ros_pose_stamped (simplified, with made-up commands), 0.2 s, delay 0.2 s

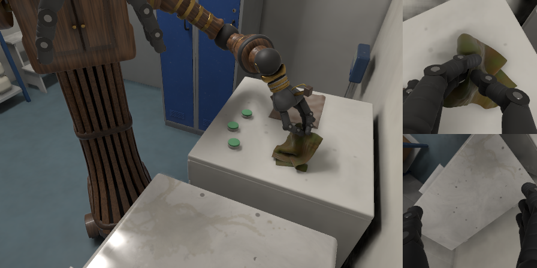R 666 21 483, 0 0 -100, 0 100 0, 126, tips 0 -75 145, 23 74 147, 0 74 147, -23 74 147. L 578 544 101, 56 30 -77, 27 -95 -17, 0, tips 0 9 143, 23 5 144, 0 -7 150, -23 -78 145. Camera 1071 -8 635, -71 31 -63, 40 92 1
right_pose: {position: {x: 0.6660, y: 0.0205, z: 0.4830}, orientation: {x: 0.000, y: -1.000, z: 0.000, w: 0.000}}
right_gripper: {position: 0.1261}
right_thumb: {thumb_x: 0.0000, thumb_y: -0.0753, thumb_z: 0.1451}
right_index: {index_x: 0.0230, index_y: 0.0736, index_z: 0.1467}
right_middle: {middle_x: 0.0000, middle_y: 0.0736, middle_z: 0.1467}
right_ring: {ring_x: -0.0230, ring_y: 0.0736, ring_z: 0.1467}
left_pose: {position: {x: 0.5775, y: 0.5440, z: 0.1007}, orientation: {x: -0.936, y: -0.105, z: -0.312, w: 0.127}}
left_gripper: {position: 0.0000}
left_thumb: {thumb_x: 0.0000, thumb_y: 0.0093, thumb_z: 0.1431}
left_index: {index_x: 0.0230, index_y: 0.0051, index_z: 0.1445}
left_middle: {middle_x: 0.0000, middle_y: -0.0070, middle_z: 0.1498}
left_ring: {ring_x: -0.0230, ring_y: -0.0779, ring_z: 0.1453}

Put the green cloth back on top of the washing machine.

right_pose: {position: {x: 0.6661, y: 0.0205, z: 0.4830}, orientation: {x: 0.000, y: -1.000, z: 0.000, w: 0.000}}
left_pose: {position: {x: 0.5652, y: 0.5783, z: 0.0440}, orientation: {x: -0.936, y: -0.105, z: -0.312, w: 0.127}}
left_thumb: {thumb_x: 0.0000, thumb_y: 0.0063, thumb_z: 0.1421}
left_middle: {middle_x: 0.0000, middle_y: 0.0056, middle_z: 0.1442}
left_ring: {ring_x: -0.0230, ring_y: -0.0769, ring_z: 0.1453}
